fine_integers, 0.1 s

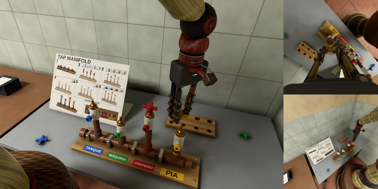R 263 -469 264, 0 1 -100, -41 91 1, 35. Base. Camera -177 -322 638, 82 -4 -57, -4 -100 2
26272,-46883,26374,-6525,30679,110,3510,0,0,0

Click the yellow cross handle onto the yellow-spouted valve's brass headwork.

26215,-46908,25239,-6537,30744,69,0,-3,2,-2
